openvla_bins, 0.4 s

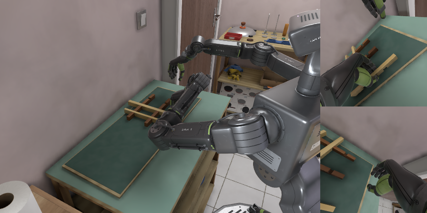R 86 -155 1284, 1 84 54, -82 -30 48, 30, tips 16 25 124, 21 70 125, 4 70 125, -12 70 122, -27 72 110. L 101 16 1185, 1 83 55, 78 34 -53, 8, tips 16 -34 124, 21 -58 125, 4 -55 126, -12 -52 122, -28 -53 110. Base. Camera 703, -1 -83 -56

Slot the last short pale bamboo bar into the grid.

128 128 128 128 128 128 80 128 128 128 128 128 128 128 128 128 128 128 128 128 128 128 127 110 117 128 131 130 0 128 128 128 128 128 128 128 129 128 128 128 128 128 129 128 128 128 128
